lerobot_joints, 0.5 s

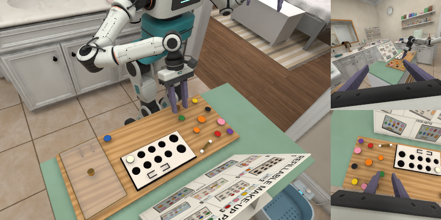R joints 38 62 -30 125 -123 98 53, 462 -329 94, 40 -7 -92, -16 -99 0, 42. L joints 5 50 38 125 -62 76 -29, 393 249 338, 49 -85 -19, -87 -49 -2, 128. Torso joints 364. Base. Camera 765 -779 706, -41 50 -76, 68 72 10
{"right_j1.pos": 37.9, "right_j2.pos": 61.9, "right_j3.pos": -30.3, "right_j4.pos": 125.1, "right_j5.pos": -122.7, "right_j6.pos": 97.6, "right_j7.pos": 52.7, "right_grip.pos": 33, "left_j1.pos": 4.7, "left_j2.pos": 50.3, "left_j3.pos": 37.6, "left_j4.pos": 124.9, "left_j5.pos": -62.0, "left_j6.pos": 76.1, "left_j7.pos": -28.8, "left_grip.pos": 100, "t1.pos": 363.7, "forward.pos": 0.0, "left.pos": 0.0, "turn_left.pos": 0.0}

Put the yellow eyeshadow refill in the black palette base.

{"right_j1.pos": 46.4, "right_j2.pos": 47.6, "right_j3.pos": -44.2, "right_j4.pos": 129.2, "right_j5.pos": -128.0, "right_j6.pos": 102.9, "right_j7.pos": 56.9, "right_grip.pos": 33, "left_j1.pos": 4.6, "left_j2.pos": 50.2, "left_j3.pos": 37.6, "left_j4.pos": 124.9, "left_j5.pos": -62.1, "left_j6.pos": 76.2, "left_j7.pos": -28.8, "left_grip.pos": 100, "t1.pos": 364.4, "forward.pos": -0.1, "left.pos": 0.0, "turn_left.pos": 0.0}
